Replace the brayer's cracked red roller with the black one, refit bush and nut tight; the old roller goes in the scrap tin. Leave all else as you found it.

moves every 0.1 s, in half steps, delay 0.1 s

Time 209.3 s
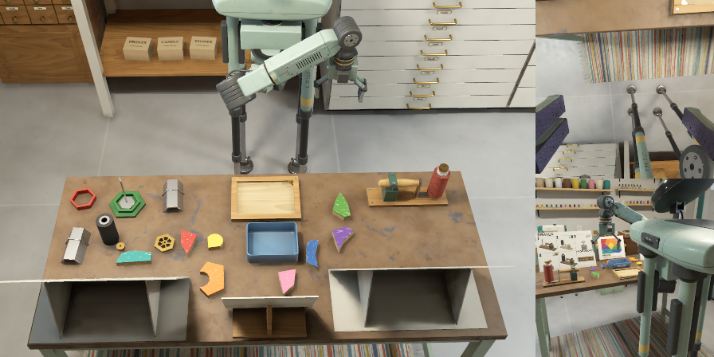C552 R558827592500600500400500502120e480809577

hold
R500494500
R500480500e500482500
R500464500e500464500
R500454500e500454500
R500458500e500458500
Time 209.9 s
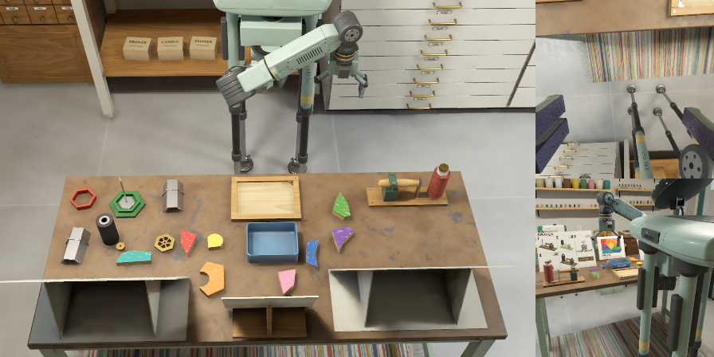C552 R558821592500600500400500502120e481805578

R500468500e498464499
R500482500e498478499
hold
hold
R500500500
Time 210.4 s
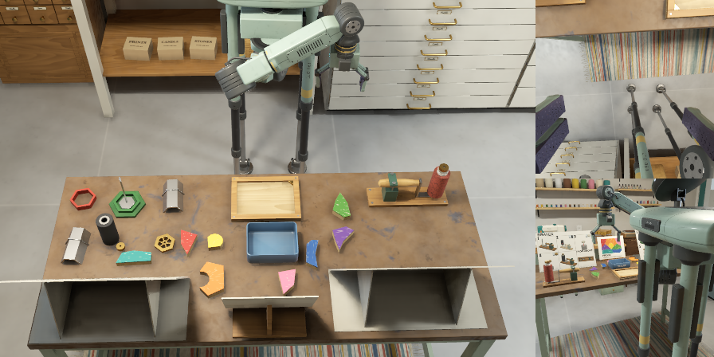C552 R558816592500600500400500502120e480798577

hold
hold
B505500500
B517499500
B531498500
B544498500
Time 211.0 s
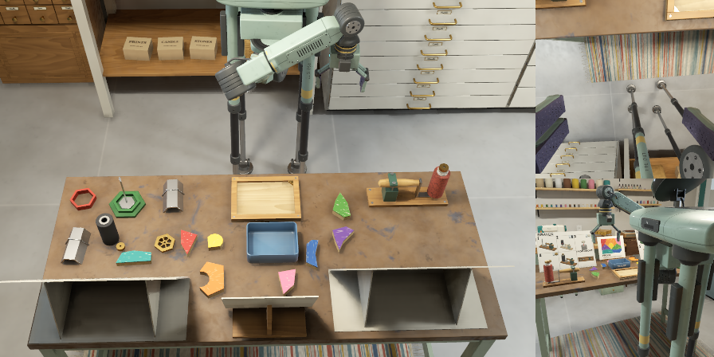C552 R558815590500600500400500502120e480798575

B554498499
B560498499
B563497500
B561497500
B555497500
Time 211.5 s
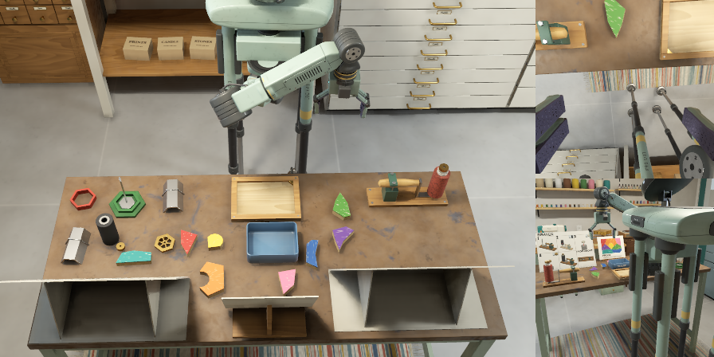C552 R556816560500600500400500502120e478798546

B547498499
B537498500
B524499500
B511500500
hold
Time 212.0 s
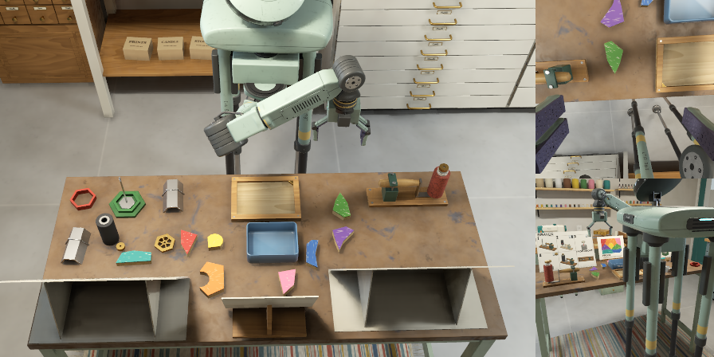C552 R554816537500600500400500502120e476798523

hold
hold
hold
hold
hold
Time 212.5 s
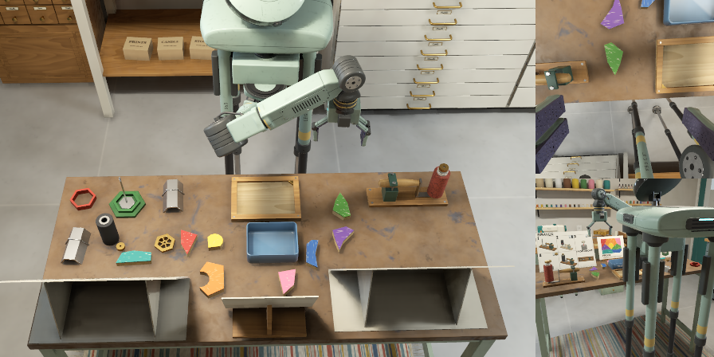C552 R554816537500600500400500502120e476798523

R513504501500518500460
R530508500500542500460
R554514501500572500460e528464516
R572518504500596500460e555482497
R583522504500610500460e575500481
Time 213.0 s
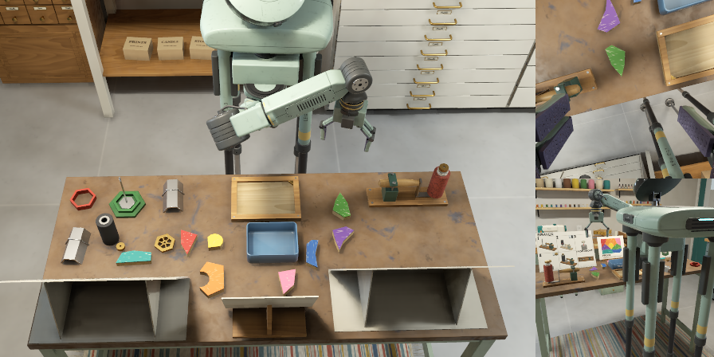C552 R561817537500600500405500532109e479793525

R587522504499616497460e583510478
R585522503499616497460e583518478
R585522503499616497467e582514486
R587522504501616498500e580508494
R587522504498616499500e581508499
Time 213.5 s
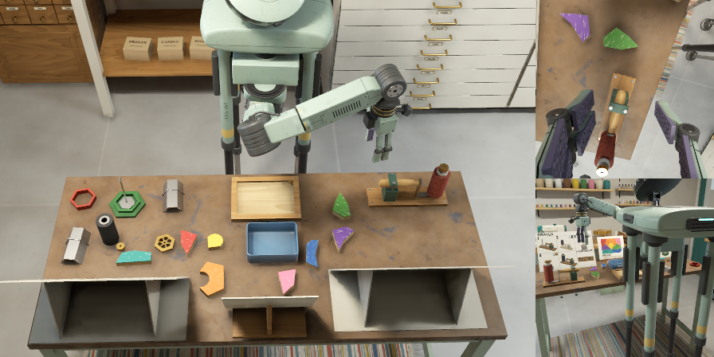C552 R583823538499600500481500598064e501795521

R587522504498618499500e582516500
R587524504499618497500e581518503
R587524504499616497500e575510512
R585522503499614497500e576512514
R587522504499618497500e576508521
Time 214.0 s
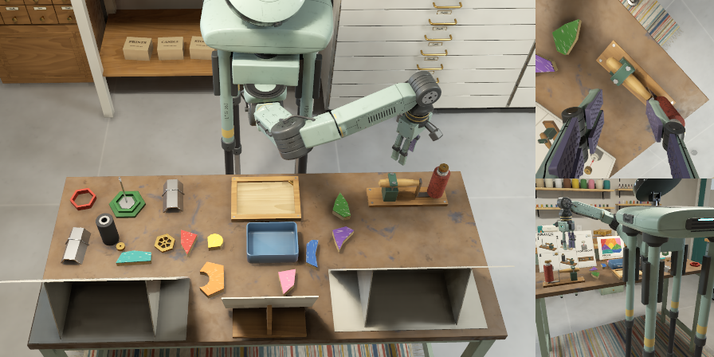C552 R606829538499600500577500564050e523798522

R585522503498616499500e573504528
R585522503498616499500e576512530
R581520503499608497500e570514529
R562518502499584497500
R540510502499554497500
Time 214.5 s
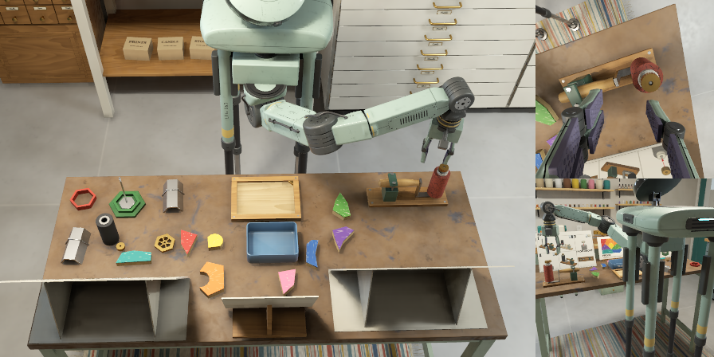C552 R629835539499600500593501463050e544800529

R521504502499528497500
hold
hold
hold
R504508502500524500500
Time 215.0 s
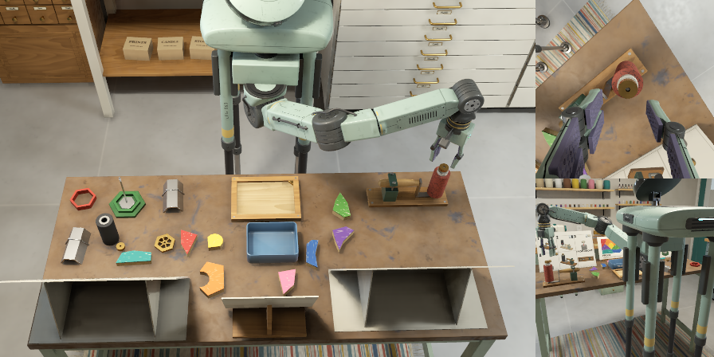C552 R634836540500600500581500441050e548801532

R509518504502550501500
R512530507502564501500
R510538506500564500500
R505540504500542500500
R502534501500518500469
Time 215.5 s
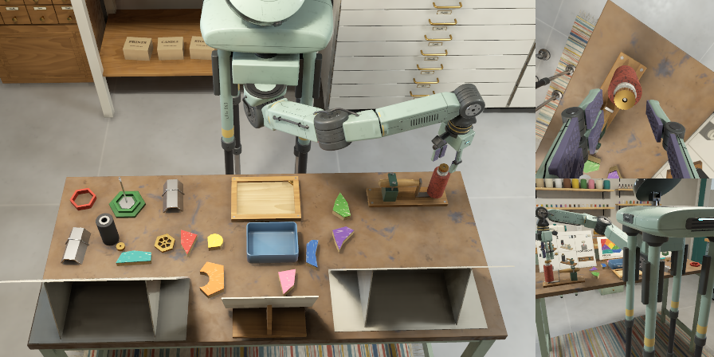C552 R636842541500600500550500413050e549801532

R501520498
R500506500
hold
hold
hold
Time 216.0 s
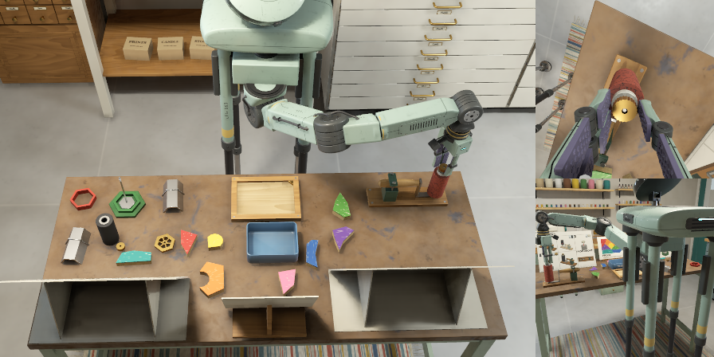C552 R637847541500600500543500410028e548802531

hold
hold
R500500500500500500492
hold
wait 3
R500500500500468500500
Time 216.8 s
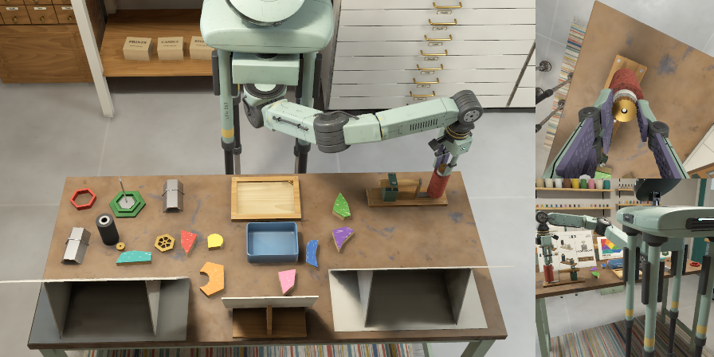C552 R637847541500600500543500410026e548802531

R500500500500434500500
R500500500500406500500
R500500500500392500500
R500500500500384500500
R498500499500384500500
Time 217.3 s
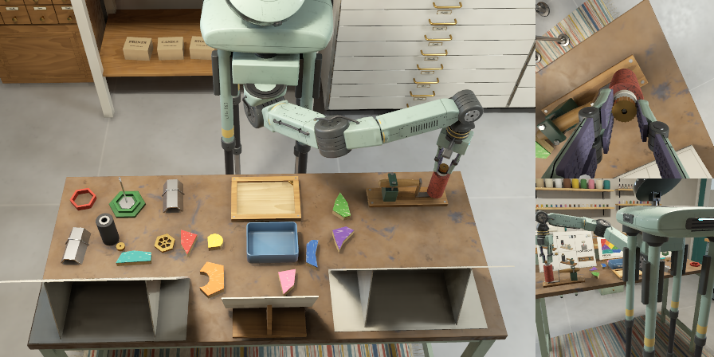C552 R637847541500600500592500462026e549805530

R498500499500382500500
R498500499500382500500
R498500499500380500500
R498500499500384500500
R498500499500382500500
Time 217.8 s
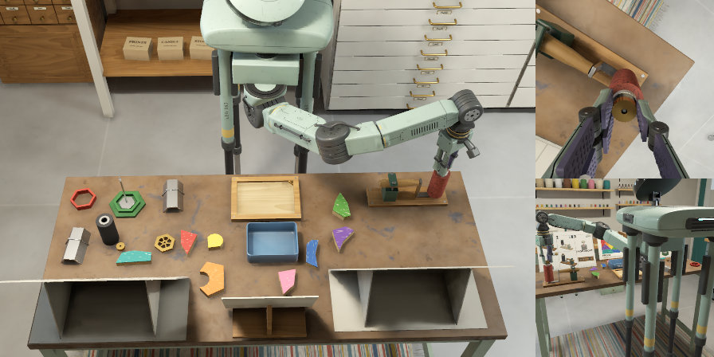C552 R637847541500600500577500564026e550810529

R498500499500382500500
R498500499500384500500
R499500497500380500500e508520497
R499500497500384500500
R499500497500382500500
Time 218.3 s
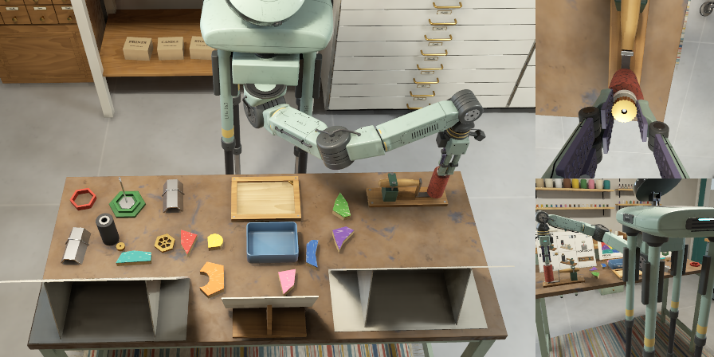C552 R637847541500600500477500597026e552814528

R501500498500386500500e497494501
R501500498500386500500
R501500498500382500500
R501500498500382500500
R501500498500380500500
